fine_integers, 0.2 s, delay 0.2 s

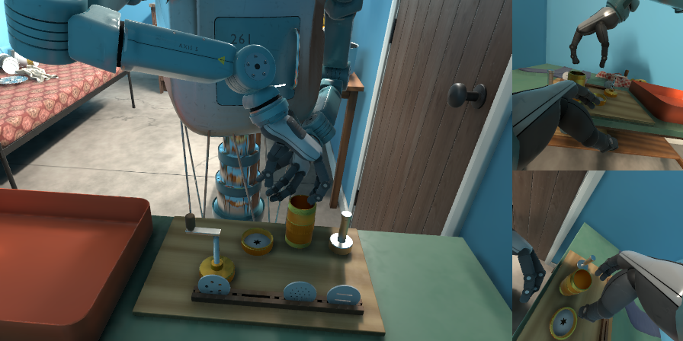R 411 -37 145, -4 -10 -99, 64 77 -10, 68, tips 15 5 124, 21 88 125, 4 88 125. L 267 -22 58, 0 -85 -53, -98 9 -16, 74, tips 15 -2 125, 21 -91 126, 4 -92 125. Base. Camera 881 -296 490, -80 32 -51, 35 93 3
41073,-3681,14482,-10617,-29487,1653,6793,1502,508,12438,2097,8808,12537,427,8795,12530,26656,-2163,5835,14847,-17780,9840,7387,1528,-231,12477,2108,-9067,12585,421,-9169,12526,0,0,0

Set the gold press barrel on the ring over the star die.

40912,-881,13124,-2371,-31186,1623,6820,1507,499,12438,2094,8830,12536,429,8816,12532,26661,-2156,5842,14846,-17779,9842,7425,1543,-198,12475,2104,-9085,12584,419,-9187,12527,-5,1,0
